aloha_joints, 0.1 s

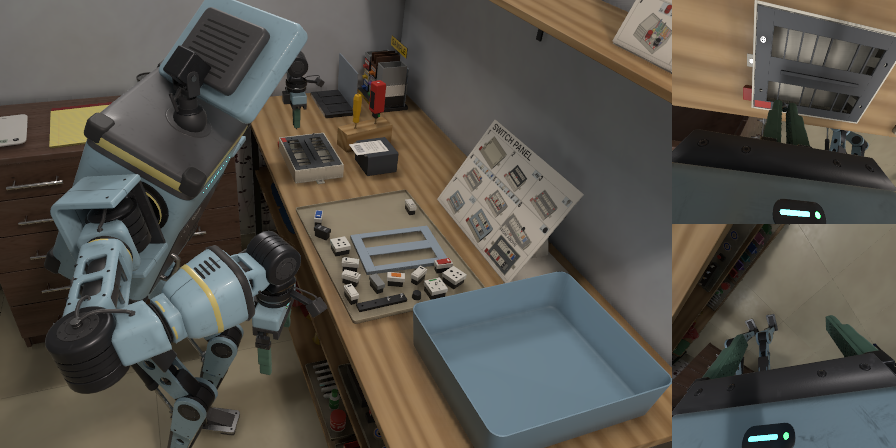R joints 129 72 -91 124 -81 96 -127, 401 -335 193, 0 0 -100, 0 -100 0, 110. L joints 126 127 -93 104 85 -96 3, 161 685 128, 0 0 -100, 45 -89 0, 8. Torso joints 404. Base. Camera 642 -1061 1027, -15 79 -59, 98 21 4
[2.207, 2.213, -1.617, 1.810, 1.491, -1.677, 0.058, 0.07, 2.255, 1.257, -1.595, 2.165, -1.410, 1.681, -2.223, 1.00, 0.404, 0.000, 0.000, 0.000]

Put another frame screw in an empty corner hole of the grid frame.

[2.212, 2.237, -1.663, 1.722, 1.458, -1.622, -0.008, 0.00, 2.257, 1.256, -1.594, 2.164, -1.408, 1.683, -2.223, 1.00, 0.403, 0.000, 0.000, 0.000]
